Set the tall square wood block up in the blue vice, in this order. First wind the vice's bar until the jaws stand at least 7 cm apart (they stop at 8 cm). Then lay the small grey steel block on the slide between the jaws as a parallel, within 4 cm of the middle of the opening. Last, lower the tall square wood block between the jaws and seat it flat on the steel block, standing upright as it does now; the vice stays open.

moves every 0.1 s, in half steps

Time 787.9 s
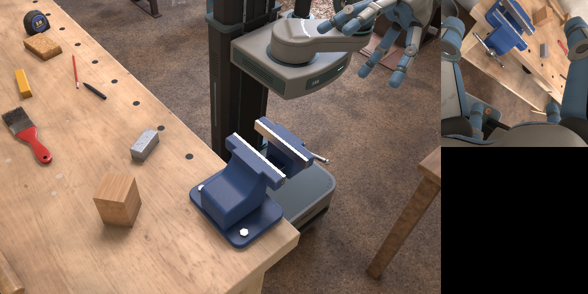C547 R565605410431560460444490582160t500407658i593500658m500593658r407500658e597558495

Rt500501500i503500499m500499500r501500500
Rt500506500i515500492m500499499r501500499
Rt500510502i515500492m500495501r505500501
Rt500512502i515500492m500494502r506500502
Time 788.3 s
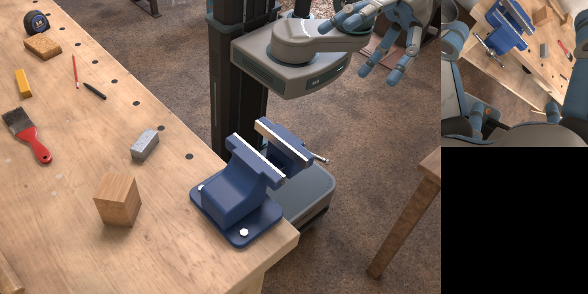C547 R565605410431560460444490582157t500414659i606500651m500590658r410500658e597558495

Rt500513502i514500491m500492502r508500502
Rt500512500i513500490
Rt500511500m500495501r505500501
Rt500510499i509500492m500495501r505500501
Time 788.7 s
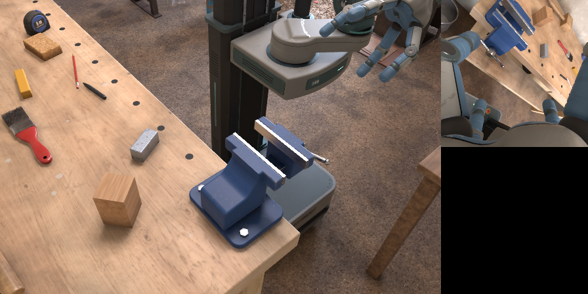C547 R565605410431560460444490582134t500430660i619500641m500583660r417500660e597558495

Rt500511498i508500493m500495500r505500500
Rt500509498
Rm500496500r504500500
Ri501500499m500495500r505500500
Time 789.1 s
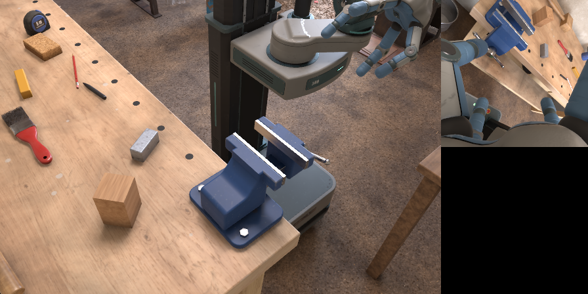C547 R565605410431560460444490582119t500440658i626500636m500578660r422500660e597558495

Rm500495500r505500500
Rm500495500r505500500
R500504500m500495500r505500500
R499524503508500502500m500495500r505500500
